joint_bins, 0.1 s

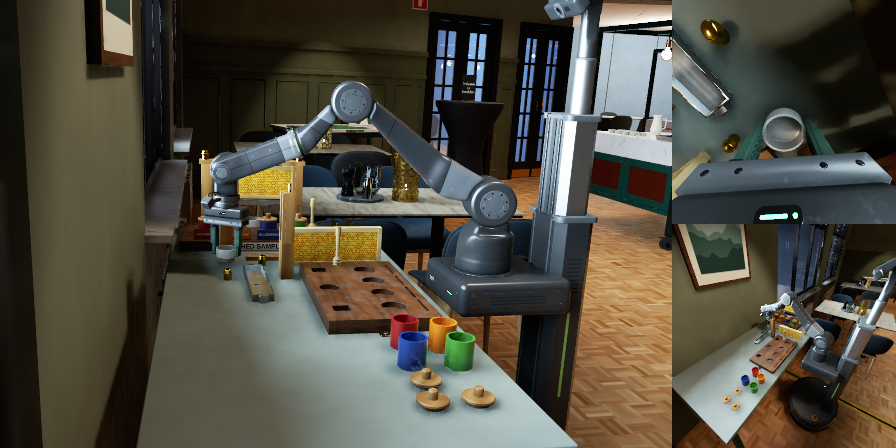R joints 10 63 49 0 68 -69, 716 -185 37, 0 0 -100, 85 -52 0, 55. Torso joints 447. Base. Camera 820 1559 503, -22 -95 -22, -98 21 4

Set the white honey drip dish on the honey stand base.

126 121 129 128 134 130 103 128 128 128 128
